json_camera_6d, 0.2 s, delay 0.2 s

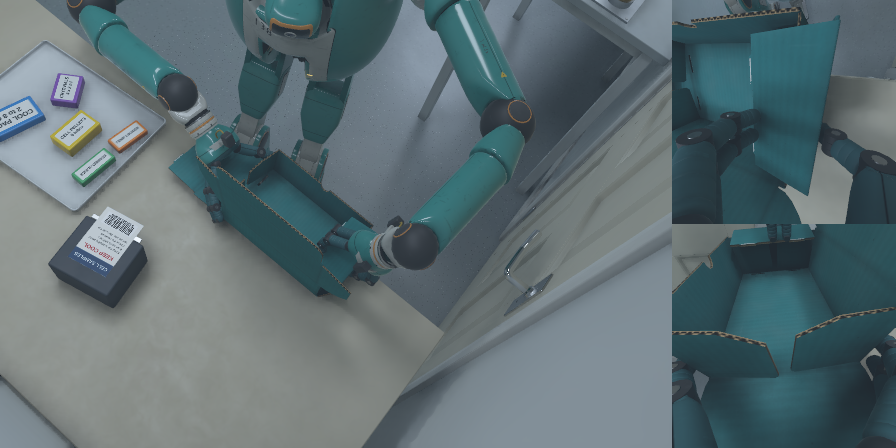R -169 -65 1210, 55 78 30, -65 63 -42, 126, tips 0 -91 135, 12 90 136, -12 89 137. L 8 63 1131, -48 12 87, 63 74 25, 54, tips 0 38 145, 12 -32 147, -12 -34 147. Base. Camera 1963, 17 -42 -89
{"right": {"position": [-0.169, -0.065, 1.210], "rotation": [0.516, -0.041, -0.856, -0.653, 0.628, -0.424], "gripper": 0.126, "thumb": [0.000, -0.091, 0.135], "index": [0.012, 0.090, 0.136], "middle": [-0.012, 0.089, 0.137]}, "left": {"position": [0.008, 0.063, 1.131], "rotation": [0.609, -0.666, 0.430, 0.630, 0.736, 0.247], "gripper": 0.054, "thumb": [0.000, 0.038, 0.145], "index": [0.012, -0.032, 0.147], "middle": [-0.012, -0.034, 0.147]}, "base": [0.000, 0.000, 0.000]}

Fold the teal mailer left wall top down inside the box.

{"right": {"position": [-0.169, -0.066, 1.212], "rotation": [0.516, -0.040, -0.856, -0.653, 0.628, -0.423], "gripper": 0.126, "thumb": [0.000, -0.091, 0.135], "index": [0.012, 0.090, 0.136], "middle": [-0.012, 0.090, 0.136]}, "left": {"position": [0.008, 0.063, 1.131], "rotation": [0.608, -0.664, 0.435, 0.623, 0.739, 0.256], "gripper": 0.039, "thumb": [0.000, 0.014, 0.139], "index": [0.012, -0.015, 0.143], "middle": [-0.012, -0.015, 0.142]}, "base": [0.000, 0.000, 0.000]}
